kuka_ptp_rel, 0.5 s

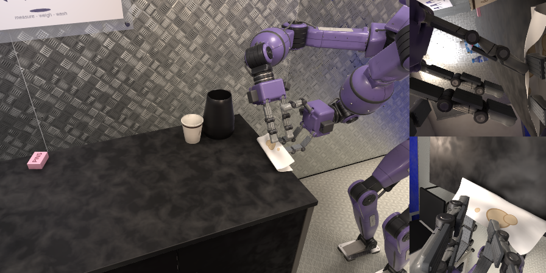R joints 106 65 -61 84 116 -73 41, 669 -56 944, -4 58 -82, -3 -82 -57, 38. L joints 147 28 -132 118 20 -97 -122, 672 -42 974, 100 0 -5, -5 0 -100, 128. Torso joints 334. Camera 1194 672 1536, -30 -77 -57, -93 36 1

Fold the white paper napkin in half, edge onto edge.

R: PTP_REL {A1 3.19, A2 -3.15, A3 -0.19, A4 -7.80, A5 2.91, A6 -6.51, A7 -0.62}
R: GRIP(38.0)
L: PTP_REL {A1 -0.53, A2 6.78, A3 6.60, A4 -0.11, A5 0.91, A6 5.46, A7 -9.03}
